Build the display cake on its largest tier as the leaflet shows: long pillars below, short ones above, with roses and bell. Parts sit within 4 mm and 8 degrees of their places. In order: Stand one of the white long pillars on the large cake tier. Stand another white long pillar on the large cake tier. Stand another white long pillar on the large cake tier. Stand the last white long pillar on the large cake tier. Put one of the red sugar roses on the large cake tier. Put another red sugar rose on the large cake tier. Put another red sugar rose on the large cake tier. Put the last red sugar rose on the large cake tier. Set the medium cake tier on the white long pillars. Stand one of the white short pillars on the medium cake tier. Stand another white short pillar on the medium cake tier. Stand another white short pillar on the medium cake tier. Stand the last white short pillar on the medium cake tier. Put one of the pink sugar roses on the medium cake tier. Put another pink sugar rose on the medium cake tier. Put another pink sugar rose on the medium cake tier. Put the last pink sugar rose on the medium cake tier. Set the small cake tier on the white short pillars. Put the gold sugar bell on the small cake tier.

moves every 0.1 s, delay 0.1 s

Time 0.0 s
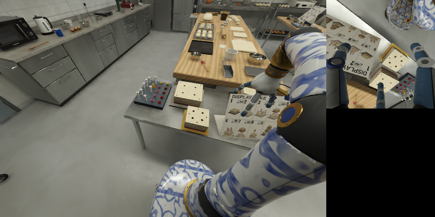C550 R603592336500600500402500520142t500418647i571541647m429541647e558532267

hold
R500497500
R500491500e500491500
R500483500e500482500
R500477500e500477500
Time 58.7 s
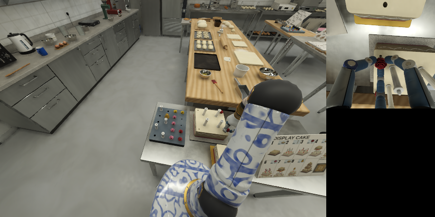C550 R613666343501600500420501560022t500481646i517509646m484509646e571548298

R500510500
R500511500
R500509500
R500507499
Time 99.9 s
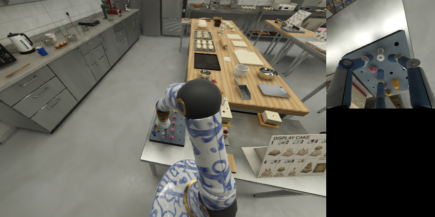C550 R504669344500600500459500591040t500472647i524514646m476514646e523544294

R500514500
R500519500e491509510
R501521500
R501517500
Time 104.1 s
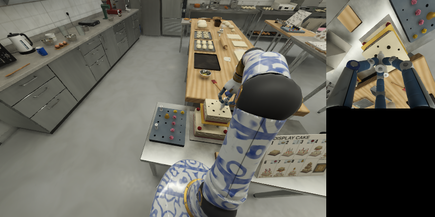C550 R598615359499600499478501597011t500486645i511507645m488506645e556540292

R508507502
R502502500
hold
hold
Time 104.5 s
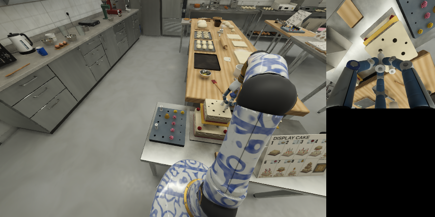C550 R601617360500600500478500598011t500486645i511507645m488506645e557541292

R499504500499500499500e495502503
R499509499499500498500
R499510500499500498500
R500509500
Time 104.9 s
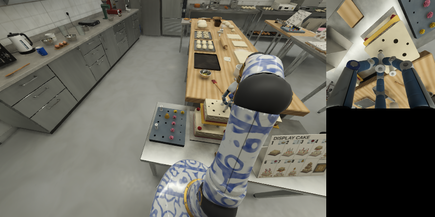C550 R601620360502600499478502598011t500486645i511507645m488506645e556541294

R500513500i481488487m521490486
R500516500
R500515500
R500512500
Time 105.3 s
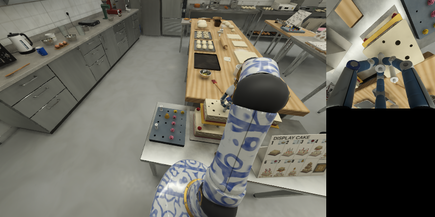C550 R601625360502600499478502598011t500486645i512506645m489506645e556542295

R500507500
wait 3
Rt500508496i490494494m511495494
R500499499t500501500i499500500m501500500
R500498500t500499500i501500500m499500500
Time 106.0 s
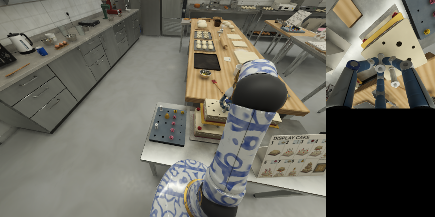C550 R601628360502600499478502598011t500486645i512507645m488506645e556542295

R500498500t500498500i501500500m499501500
Rt500498499i501501499m499501499
R500497500t500498499i502501499m498501499
R500490500t500491500i509505500m491505500
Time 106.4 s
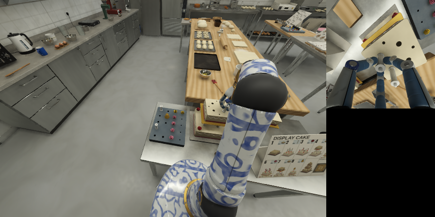C550 R601627360502600499478502598016t500483645i514507645m486507646e556542295

R500482500t500490501i509506501m490506501
R496472502i508505502
R489466505t500496501
R476476511
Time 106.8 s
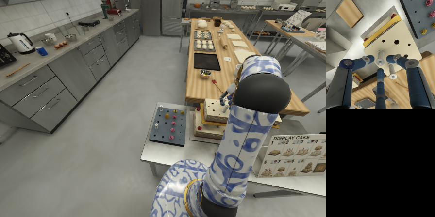C550 R600620360502600499478502598035t500474646i522513646m478512646e555541293

R464492516
R457508520500501501500
R454519521
R454525521
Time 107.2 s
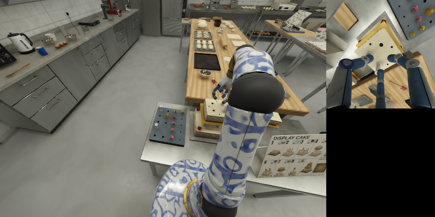C550 R587615367502600499479501598039t500473646i524513647m476513646e551541294

R455526520
R456527520
R456527521501501501500
R456527521
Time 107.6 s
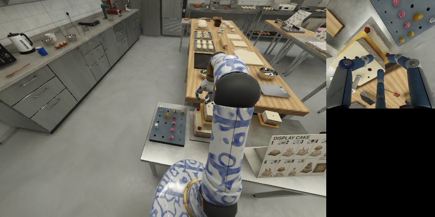C550 R565628377502600499479502598039t500473646i524514647m476513646e543546302

R456528520e480514517
R456528520e479516517
R455527520502501501500e481518517
R456527520
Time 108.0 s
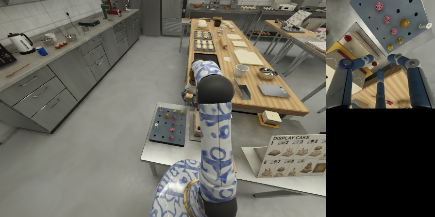C550 R548639385501600499480501598039t500473646i524514647m476513646e537552308

R457527520
R456528521
R455528521
R455527520501501501500
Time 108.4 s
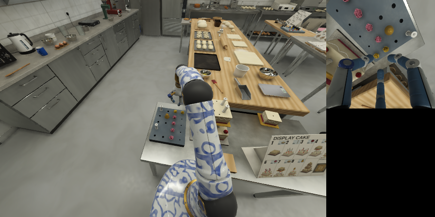C550 R530650394501600500481500598039t500473646i524514647m476513646e529562316

R456527520
R458527520
R461525519
R470519515502500501500
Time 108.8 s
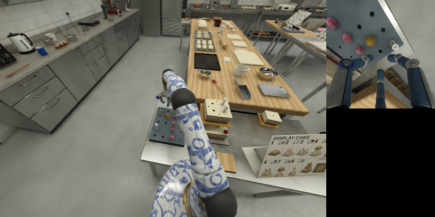C550 R508664404500600500482500598039t500473646i524514647m476513646e520584326

R481512510
R491505505
hold
hold
